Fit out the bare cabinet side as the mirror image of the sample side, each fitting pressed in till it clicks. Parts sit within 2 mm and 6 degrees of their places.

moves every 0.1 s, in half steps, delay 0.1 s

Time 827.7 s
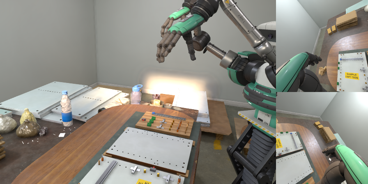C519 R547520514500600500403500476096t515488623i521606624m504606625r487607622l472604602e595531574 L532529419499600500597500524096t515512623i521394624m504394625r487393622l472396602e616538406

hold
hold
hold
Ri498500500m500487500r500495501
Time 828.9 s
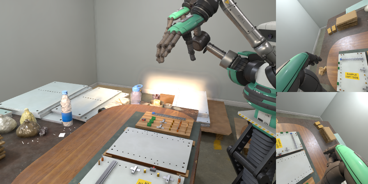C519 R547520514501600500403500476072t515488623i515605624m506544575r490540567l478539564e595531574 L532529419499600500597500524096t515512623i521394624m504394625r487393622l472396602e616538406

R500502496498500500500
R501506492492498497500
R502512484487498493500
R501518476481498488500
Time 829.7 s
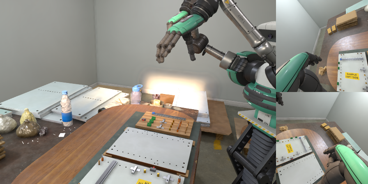C519 R548526505513597478404507473072t515488623i515606624m506544575r490540566l479539560e593537577 L532530418500600500597500524096t515512623i521394624m504394625r487393622l472396602e616538406

R519520450450502463500e494536515
R524514448446504454500
R525508450441506446500
R525496456438508437500
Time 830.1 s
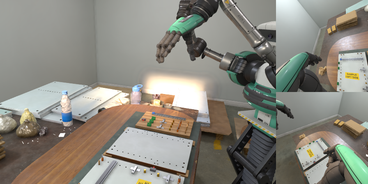C519 R553528494537576447408524470072t515488623i515606624m506544575r490540566l479539560e592545580 L532530419500600500597500524096t515512623i521394624m504394625r487393622l472396602e616538406

R522484464435512427500e503554526
R517472474432514416500e511550531
R507460487433516407500e511554529
R494454503434516397500e513558528
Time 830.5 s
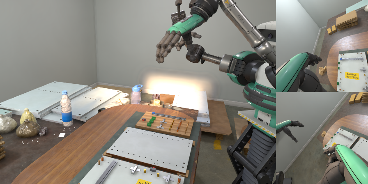C519 R558524486556529422422549461072t515488623i515606624m506544575r490540566l479539560e593553583 L532529418499600501597500524096t515512623i521394624m504394625r487393622l472396602e616538406

R476448520434514386500e519554530
R454456537435512376500
R432462555435510369500
R412478569436508361500
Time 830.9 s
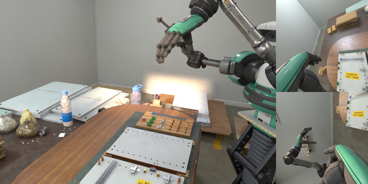C519 R551510491532444424474572435072t515488623i515606624m506544575r490540566l479539560e598566591 L532530418500600500597500524096t515512623i521394624m504394625r487393622l472396602e616538406

R395504581437506357500
R384534590435502352500
R382566594433500348500
R385600595432498346500
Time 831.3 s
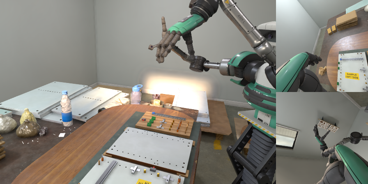C519 R530509506465419452525541412072t515488623i515606624m506544575r490540566l479539560e603572596 L532529419499600500597500524096t515512623i521394624m504394625r487393622l472396602e616538406

R398632590428500346500
R417660582426502347500
R442684570424504347500
R472698559423508349500
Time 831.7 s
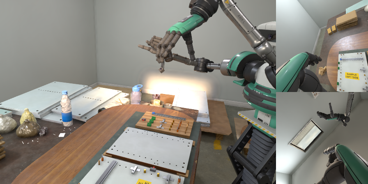C519 R506541526402491480522452415072t515488623i515606624m506544575r490540566l479539560e615575604 L532529419500600501597500524096t515512623i521394624m504394625r487393622l472396602e616538406

R501704552425516351500e540496522
R518702560434528358500e536490520
R517680582459538377500e525496513
R511652606494538405500e508506503
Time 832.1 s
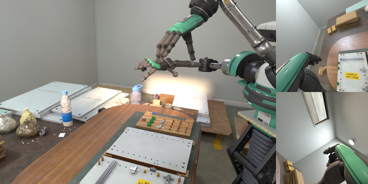C519 R507585538434571476446432450072t515488623i515606624m506544575r490540566l479539560e622575608 L532529418499600501597500524096t515512623i521394624m504394625r487393622l472396602e616538406

R507620623521526430500e498518496
R513602628534512443500e493528491
R529594622534498447500e497532492
R547586608529486451500e497532492
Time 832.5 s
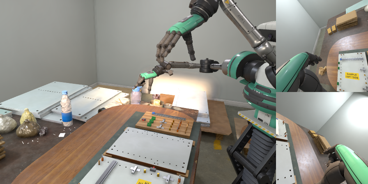C519 R510610563472596495415473455072t515488623i515606624m506544575r490540566l479539560e621579607 L532529419499600500597500524096t515512623i521394624m504394625r487393622l472396602e616538406

R563576593519478452500e499532492
R572566578511472453500e499532490
R580556565503468456500e501530490
R581548553496464461500e501528490
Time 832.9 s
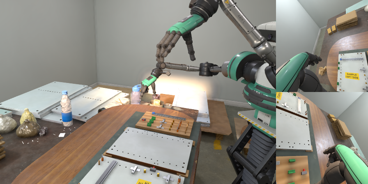C519 R524625581505600504420506441072t515488623i515606624m506544575r490540566l479539560e622585605 L532529419499600500597500524096t515512623i521394624m504394625r487393622l472396602e616538406

R580540545489464467500e503526492
R577532536483464472500e503524492
R573524530480466478500e505524492
R568518525480468482500e505520492
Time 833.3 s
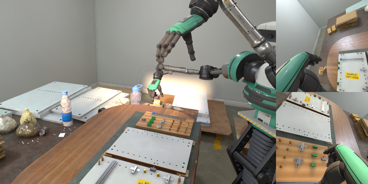C519 R541632590525597499439515422072t515488623i515606624m506544575r490540566l479539560e623590604 L532530418500600500597500524096t515512623i521394624m504394625r487393622l472396602e616538406

R560514520479472486500e505516494
R553510516479476490500e500514496
R545506513481478492500e502510496
R537504512485482494500e502510496
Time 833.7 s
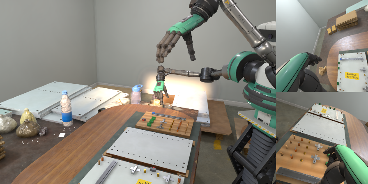C519 R553635593534593491456507411072t515488623i515606624m506544575r490540566l479539560e624593603 L532530419500600500597500524096t515512623i521394624m504394625r487393622l472396602e616538406

R529504509486486497500
R519502506490492497500
R512500503494494497500
hold
